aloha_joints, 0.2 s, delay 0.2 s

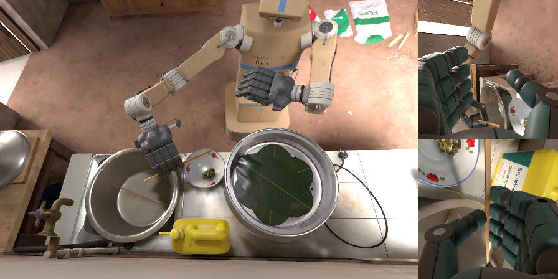R joints 69 65 61 75 -89 -25, 769 -484 302, 63 34 -69, 64 27 72, 1, tips 0 -16 179, 43 11 183, 14 11 183, -14 11 183, -43 11 183. L joints 87 5 82 94 -103 -20, 495 -167 415, -40 -83 -39, 1 43 -90, 59, tips 0 44 180, 43 -41 183, 14 -41 183, -14 -41 183, -43 -41 183. Torso joints 204. Camera 1050 -267 1137, -43 -7 -90, -1 100 -7
[1.512, 0.093, 1.429, 1.635, -1.806, -0.355, 0.38, 0.000, 0.044, 0.180, 0.043, -0.041, 0.183, 0.014, -0.041, 0.183, -0.014, -0.041, 0.183, -0.043, -0.041, 0.183, 1.196, 1.126, 1.073, 1.314, -1.548, -0.435, 0.01, 0.000, -0.016, 0.179, 0.043, 0.011, 0.183, 0.014, 0.011, 0.183, -0.014, 0.011, 0.183, -0.043, 0.011, 0.183, 0.204]

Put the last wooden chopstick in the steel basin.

[1.500, 0.117, 1.474, 1.669, -1.809, -0.320, 0.38, 0.000, 0.044, 0.180, 0.043, -0.041, 0.183, 0.014, -0.041, 0.183, -0.014, -0.041, 0.183, -0.043, -0.041, 0.183, 1.236, 1.089, 0.964, 1.004, -1.474, -0.365, 0.00, 0.000, 0.002, 0.171, 0.043, 0.003, 0.180, 0.014, 0.003, 0.180, -0.014, 0.003, 0.180, -0.043, 0.003, 0.180, 0.204]
